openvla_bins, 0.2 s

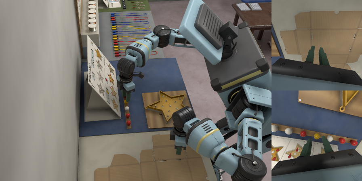R -53 35 1701, -2 75 66, 51 58 -63, 35. L 188 260 1376, -1 74 67, -13 66 -74, 16. Base. Camera 1222, 1 -74 -67

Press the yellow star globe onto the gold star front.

128 128 128 128 128 128 81 128 128 128 128 128 128 38 128 128 128
